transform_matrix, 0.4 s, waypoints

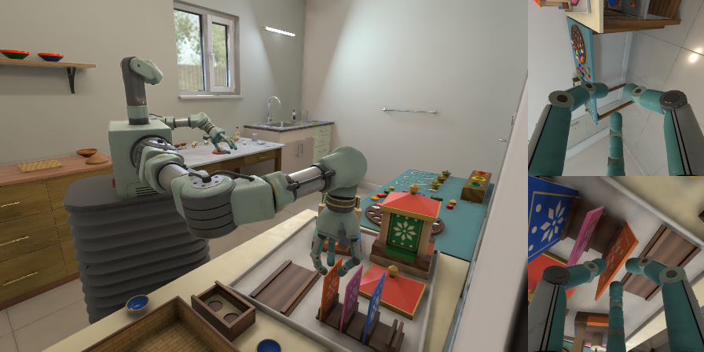R 359 -599 134, -1 2 -100, -43 90 2, 27, tips 0 -22 147, 19 11 147, -19 11 147. L 479 357 221, 44 -70 -57, -66 17 -73, 32, tips 0 19 146, 17 -10 146, -29 -17 146. Base. Camera -38 -1010 521, 44 85 -30, 89 -46 1
right matrix: -0.902 -0.432 -0.014 0.359 -0.432 0.902 0.020 -0.599 0.004 0.024 -1.000 0.134; gripper: 0.027; thumb: 0.000 -0.022 0.147; index: 0.019 0.011 0.147; middle: -0.019 0.011 0.147
left matrix: -0.607 -0.661 0.442 0.479 -0.697 0.175 -0.695 0.357 0.383 -0.730 -0.567 0.221; gripper: 0.032; thumb: 0.000 0.019 0.146; index: 0.017 -0.010 0.146; middle: -0.029 -0.017 0.146
base: 0.000 0.000 0.000

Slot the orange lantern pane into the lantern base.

right matrix: -0.902 -0.432 -0.013 0.359 -0.432 0.902 0.019 -0.600 0.004 0.023 -1.000 0.126; gripper: 0.026; thumb: 0.000 -0.019 0.147; index: 0.017 0.009 0.147; middle: -0.017 0.009 0.147
left matrix: -0.607 -0.661 0.442 0.479 -0.697 0.174 -0.696 0.358 0.383 -0.730 -0.566 0.220; gripper: 0.033; thumb: 0.000 0.018 0.146; middle: -0.029 -0.018 0.146
